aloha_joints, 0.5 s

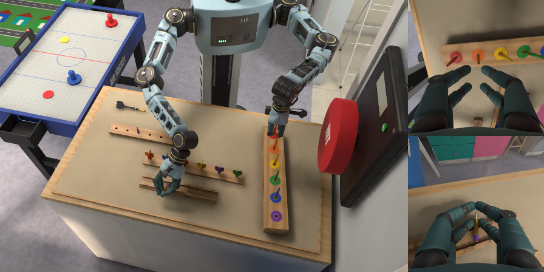R joints 67 34 -67 62 -148 79 -27, 674 -368 52, 40 -46 -79, -60 -78 15, 0, tips 18 -7 130, 19 6 130, -19 11 132, -19 -10 132. L joints 93 15 -84 66 90 -98 -149, 555 67 169, -1 1 -100, 94 -34 -1, 16, tips 18 16 131, 19 -16 131, -19 -16 131, -19 15 131. Torso joints 643. Base. Camera 1230 -305 1142, -58 9 -81, 16 99 0
[1.632, 0.268, -1.466, 1.157, 1.569, -1.718, -2.599, 0.14, 0.018, 0.016, 0.131, 0.019, -0.016, 0.131, -0.019, -0.016, 0.131, -0.019, 0.015, 0.131, 1.163, 0.597, -1.177, 1.090, -2.581, 1.379, -0.466, 0.00, 0.018, -0.007, 0.130, 0.019, 0.006, 0.130, -0.019, 0.011, 0.132, -0.019, -0.010, 0.132, 0.643, 0.000, 0.000, 0.000]

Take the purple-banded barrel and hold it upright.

[1.632, 0.269, -1.466, 1.158, 1.569, -1.718, -2.599, 0.14, 0.018, 0.017, 0.131, 0.019, -0.016, 0.131, -0.019, -0.016, 0.131, -0.019, 0.015, 0.131, 1.231, 0.624, -1.156, 1.150, -2.546, 1.471, -0.504, 0.00, 0.018, -0.005, 0.129, 0.019, 0.002, 0.129, -0.019, 0.004, 0.129, -0.019, -0.003, 0.129, 0.643, 0.000, 0.000, 0.000]
